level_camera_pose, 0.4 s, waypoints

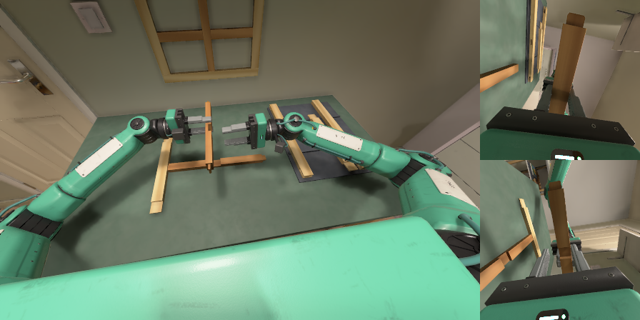R -41 360 365, -99 7 -14, -7 -100 -3, 44. L -104 356 417, 99 0 14, 0 -100 1, 31. Base. Head -9 53. Camera 1344, 0 80 60, 100 0 0
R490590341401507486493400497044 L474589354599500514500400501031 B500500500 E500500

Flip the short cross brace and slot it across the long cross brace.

R499595344407534487467406486034 L474594354596524513523403505021
